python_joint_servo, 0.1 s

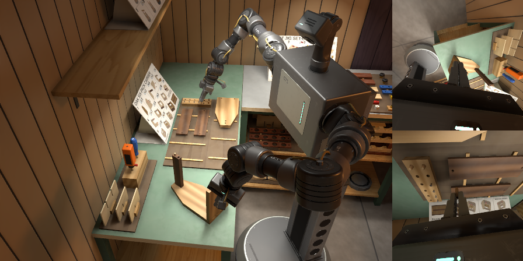R joints 57 100 -105 104 -20 -10 -80, 300 -657 117, 37 -8 -92, 19 98 0, 6. L joints 115 42 -120 122 -54 0 30, 499 223 307, 20 -23 -95, 63 -72 31, 0. Torso joints 907. Base. Camera 745 919 1264, -19 -74 -65, -96 27 -3
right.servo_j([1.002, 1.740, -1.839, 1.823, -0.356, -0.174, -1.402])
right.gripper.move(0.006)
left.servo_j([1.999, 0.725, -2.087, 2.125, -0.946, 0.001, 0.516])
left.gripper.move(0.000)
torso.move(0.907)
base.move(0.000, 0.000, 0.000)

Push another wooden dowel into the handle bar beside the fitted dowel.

right.servo_j([1.017, 1.725, -1.734, 1.945, -0.481, -0.214, -1.471])
right.gripper.move(0.000)
left.servo_j([2.000, 0.726, -2.087, 2.127, -0.946, 0.001, 0.517])
left.gripper.move(0.005)
